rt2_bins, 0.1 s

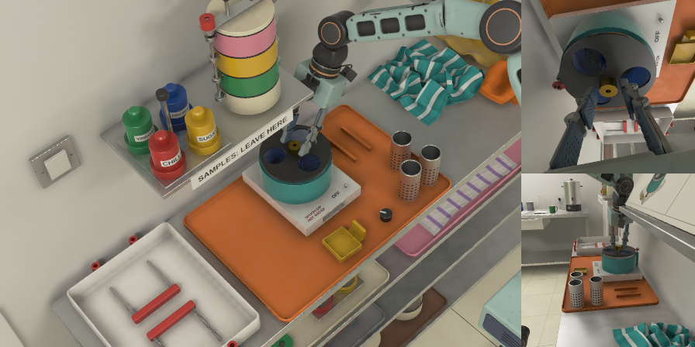R 650 100 169, 5 41 -91, -99 -9 -10, 40. Base. Camera -203 831 1474, 50 -37 -78, -66 -75 -7

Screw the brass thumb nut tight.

0 129 128 128 127 127 164 181 128 128 128
